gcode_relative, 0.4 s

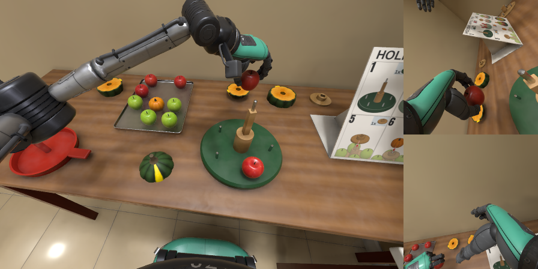R 517 -350 449, 33 71 -62, 91 -40 2, 96, tips 15 -12 123, 21 106 124, 4 106 125, -13 107 122, -28 104 102. L 544 -99 182, 34 -15 -93, -32 91 -26, 46, tips 15 -17 124, 24 -78 126, 7 -78 125, -10 -42 56, -22 -42 51. Base. Head 4 44. Camera 134 5 432, 62 5 -78, 7 -100 -1

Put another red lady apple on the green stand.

T2 G91 G1 X-74.9 Y-50.9 Z11.3 A-0.1 B0.1 C-1.1 S30.8
